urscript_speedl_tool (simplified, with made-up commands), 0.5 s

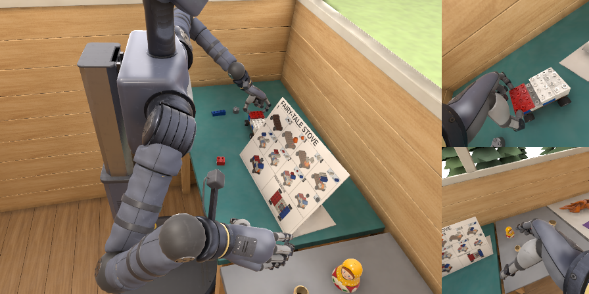R 112 580 392, 24 71 66, 94 0 -35, 96, tips 15 -12 123, 21 106 124, 4 106 125, -13 107 122, -28 104 102. L 205 876 1217, 0 99 -17, -98 -3 -19, 36, tips 15 -12 112, 15 -81 112, 6 -45 63, -10 -42 56, -22 -42 51. Base. Camera 1723, 3 67 74, 100 -5 0

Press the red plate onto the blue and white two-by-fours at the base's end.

right: speedl(in_tool([0.000, 0.000, 0.000, 0.00, 0.00, 0.00]), a=5)
right: rq_move(0)
right: set_thumb([0.000, 0.000, 0.000])
right: set_index([0.000, 0.000, 0.000])
right: set_middle([0.000, 0.000, 0.000])
right: set_ring([0.000, 0.000, 0.000])
right: set_little([0.000, 0.000, 0.000])
left: speedl(in_tool([-0.002, -0.005, 0.007, -0.01, 0.00, 0.05]), a=5)
left: rq_move(199)
left: set_thumb([0.002, 0.000, 0.003])
left: set_index([0.000, 0.000, 0.000])
left: set_middle([0.000, 0.000, 0.000])
left: set_ring([0.000, 0.000, 0.000])
left: set_little([0.000, 0.000, 0.000])
set_base([0.000, 0.000, 0.000])
